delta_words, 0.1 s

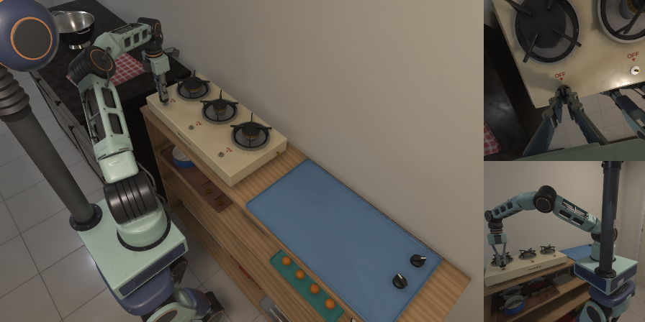R -319 842 1091, 0 100 0, 65 0 -76, 11. Base. Camera 980, 1 76 65, 100 -1 0

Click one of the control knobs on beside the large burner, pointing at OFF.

R right 1 down 5 tipaway 0 close 10 B500500500
